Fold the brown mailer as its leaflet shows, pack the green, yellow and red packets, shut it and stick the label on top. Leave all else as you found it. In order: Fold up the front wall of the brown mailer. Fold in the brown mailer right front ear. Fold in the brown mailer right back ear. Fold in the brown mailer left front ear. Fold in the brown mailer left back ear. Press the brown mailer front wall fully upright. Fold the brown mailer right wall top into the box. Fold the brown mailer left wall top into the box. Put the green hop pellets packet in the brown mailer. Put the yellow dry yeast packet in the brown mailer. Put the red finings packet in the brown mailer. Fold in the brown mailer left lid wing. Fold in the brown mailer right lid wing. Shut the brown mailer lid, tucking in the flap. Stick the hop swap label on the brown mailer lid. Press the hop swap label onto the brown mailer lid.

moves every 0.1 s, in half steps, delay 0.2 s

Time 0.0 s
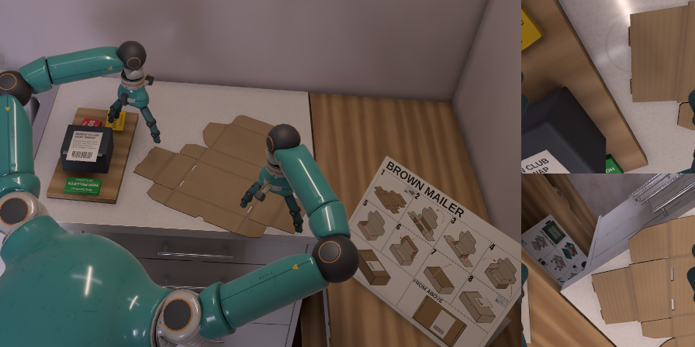C544 R533801531500600501415500553126t500425646i512574647m488574647e558757462 L441809608500600500585500447126t500575645i512426647m488426647e372764582

hold
R500492500e507508505 L500492500e500512506
R498476499e514516514 L501474498e502526518
R498462499501500498500e516514519 L498460499502500501500e508524520
R500458500e513506518 L497460501e509516516
R502470501e510508519 L500472500e512516513
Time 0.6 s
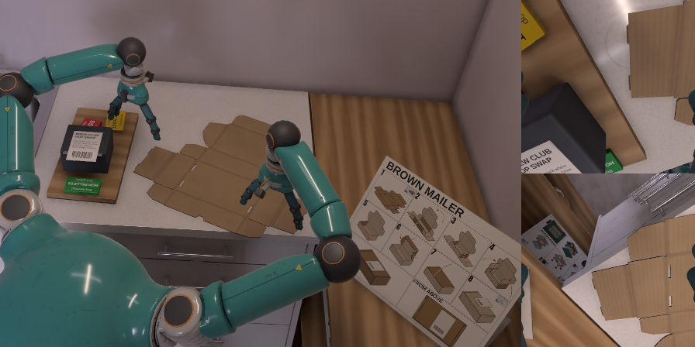C544 R532795531501600502415500553126t500425646i512574647m488574647e560759464 L441803608500600501584501446126t500575645i512426647m488426647e373767585

R502488501499500502500e509522521 L502488501498500499500e515528512
R502504501e508526514 L501504503497500501500e512526507
Le507516505
hold
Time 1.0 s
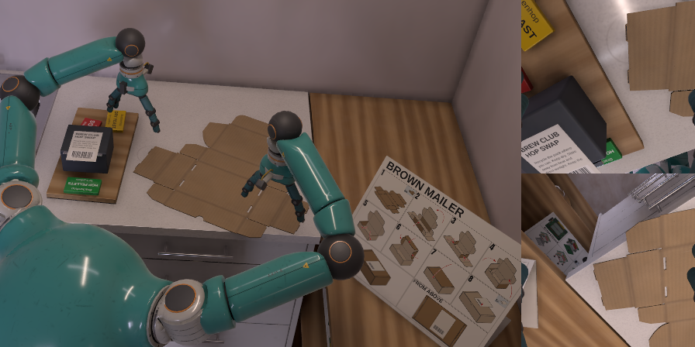C544 R533793531500600501415499553126t500425646i512574647m488574647e562763468 L441801609500600500584500446126t500575645i512426647m488426647e375772587

R498496499
hold
B499498501
B498494504
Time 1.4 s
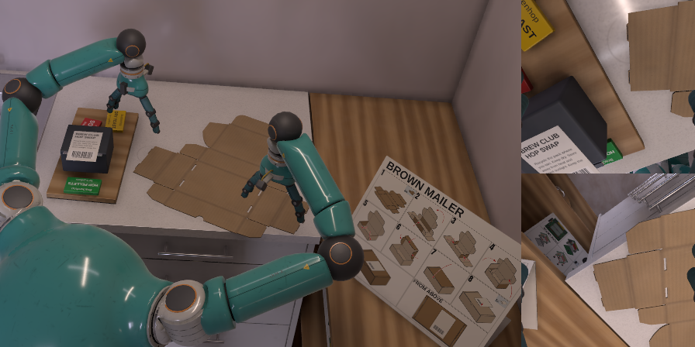C544 R532793531500600501415500553126t500425646i512574647m488574647e562763468 L441801609500600500584500446126t500575645i512426647m488426647e376772587

B496488508
B493482511
B491477514
B490473516
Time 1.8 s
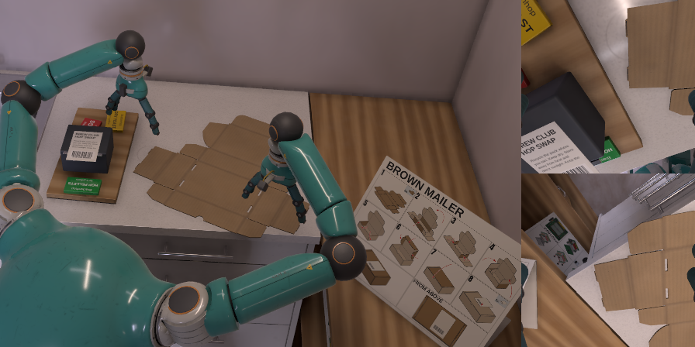C544 R534793530500600501414500551126t500425646i512574647m488574647e565763467 L441801605500600500586500448126t500575645i512426647m488426647e376772582

L501498498 B489470519
B487467521
B487465522
B487464522
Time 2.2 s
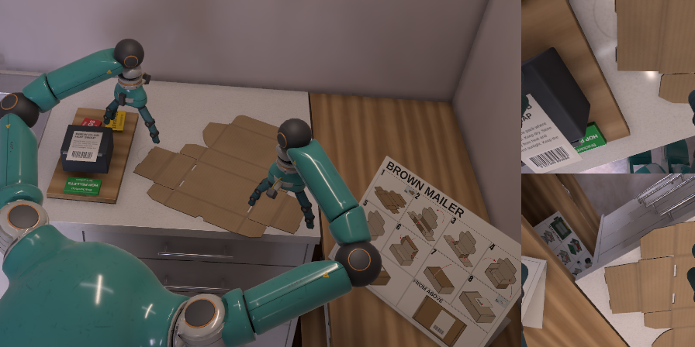C544 R538793525500600501411500546126t500425646i512574647m488574647e573763464 L441801595500600500588500453126t500575645i512426647m488426647e378772568

B487465522
B487465522
B487467521
B488470519
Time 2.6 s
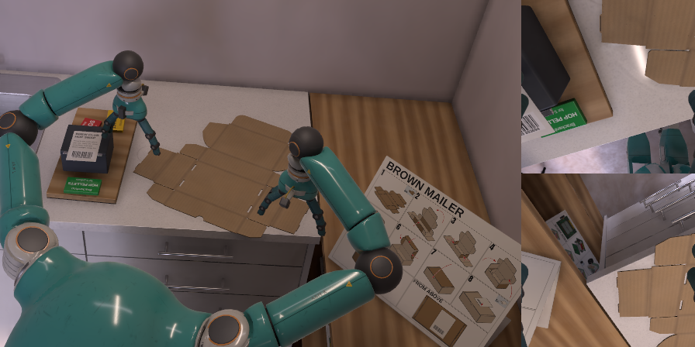C544 R545793518500600501408500539126t500425646i512574647m488574647e583763461 L443800580500600500592500460126t500575645i512426647m488426647e381772552

B490473517
B492477515
B493482512
B495487508
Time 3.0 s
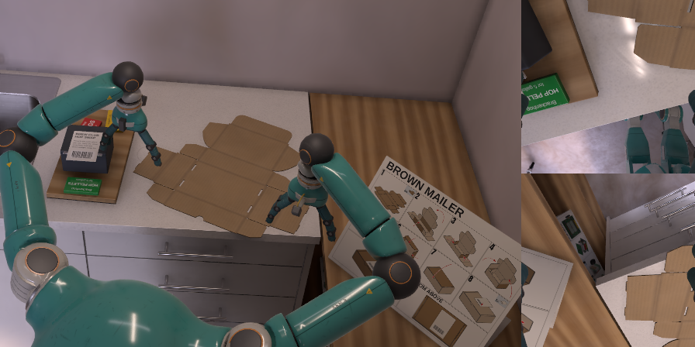C544 R549793514500600501406499535126t500425646i512574647m488574647e591763459 L444800572500600500593500464126t500575645i512426647m488426647e384772539

B497493504
hold
hold
hold
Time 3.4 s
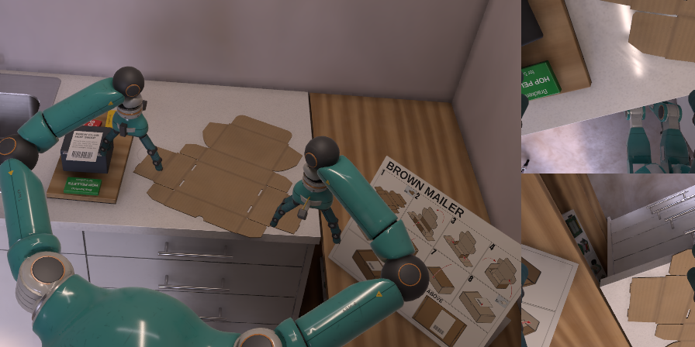C544 R551793513500600501406499533126t500425646i512574647m488574647e593763458 L445800569499600500594500466126t500575645i512426647m488426647e385772535

hold
hold
hold
R497502501499500502500
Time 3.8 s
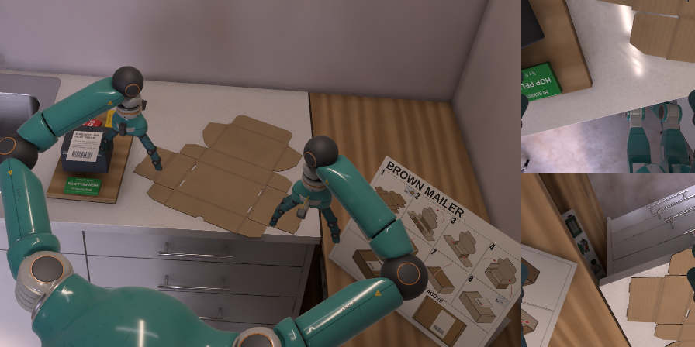C544 R551793513500600501406499533126t500425646i512574647m488574647e593763458 L445800569500600500594500466126t500575645i512426647m488426647e385772535

R490502503500498504500
R483504504501494509500
R477506504500492513500e499500502
R470508506498492516500e500500500
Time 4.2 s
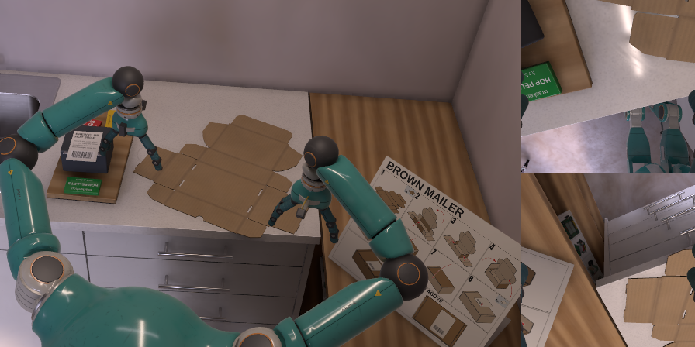C544 R549793514496600501405496531126t500425646i512574647m488574647e593764458 L445800569500600500594500466126t500575645i512426647m488426647e385772535

R463506508499492519500e500500500
R455506511502490524500e499502504
R448504513502488529500e499502504
R444504513501490532500e500508504
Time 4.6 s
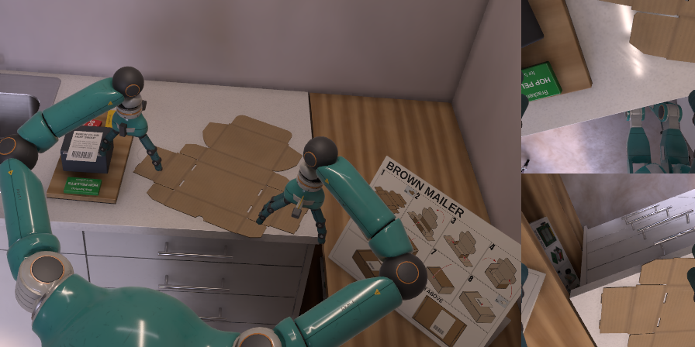C544 R540794516482598500405482525126t500425646i512574647m488574647e593764459 L445800569500600500594500466126t500575645i512426647m488426647e385772535

R438500513501490537500e500508504
R434494516504490540500e500508504
R432488522506494543500e499502504
R431482525504496546500e497504507
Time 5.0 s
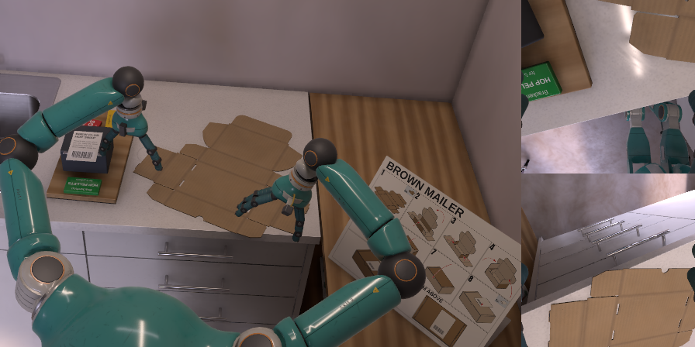C544 R524794519453588500413453516126t500425646i512574647m488574647e592765461 L445800569500600500594500466126t500575645i512426647m488426647e385772535

R431474530505500549500e499510508
R435468538509504550500e500510506
R441462544509510550500e500510506
R450458554508516552500e497506507
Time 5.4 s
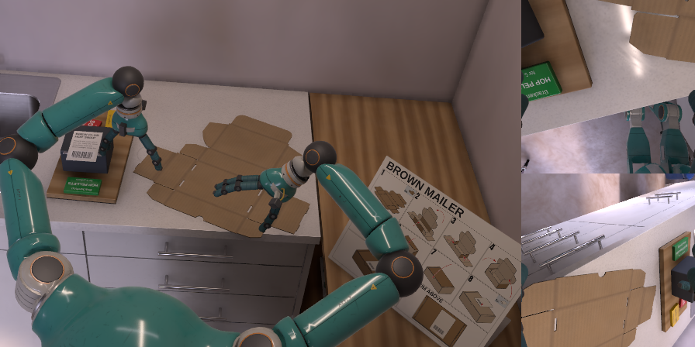C544 R510788525427569503432428514126t500425646i512574647m488574647e592766462 L445800569500600500594500466126t500575645i512426647m488426647e385772535

R460454566508522552500e497506509
R473454578510528548500e500512506
R489456588510534547500e500512506
R506464598509540544500e499514508
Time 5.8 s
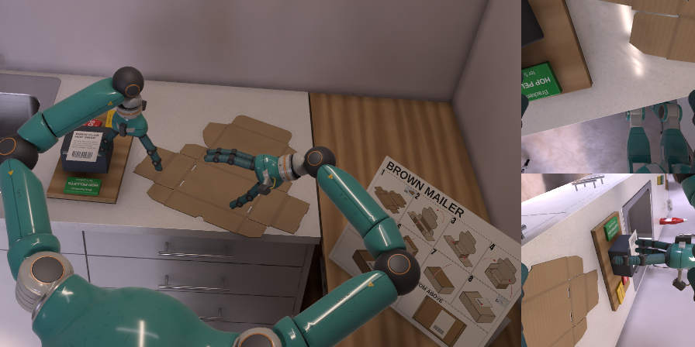C544 R501777540409537519466407516126t500425646i512574647m488574647e591768464 L445800569500600500594500466126t500575645i512426647m488426647e385772535

R520468606511546538500e496512511
R534478615512552530500e493510514
R544490617513556522500e489510519
R549494616515558512500e483512528
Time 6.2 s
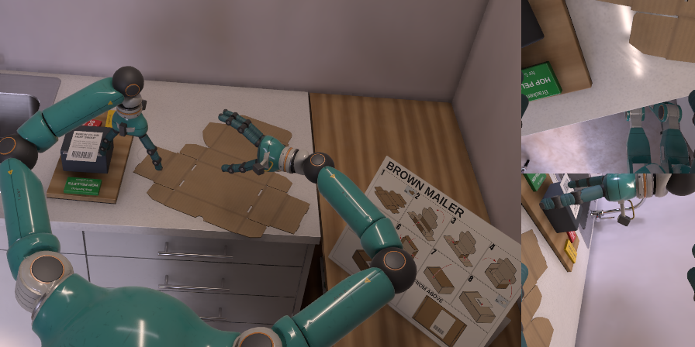C544 R505770564414508551499401514126t500425646i512574647m488574647e590770468 L445801569499600500594500466126t500575645i512426647m488426647e385773535

R546508607514554497500e479514535
R538514593514550486500e475512538
R525516577513542477500e472502536
R510520564509534471500e467498537
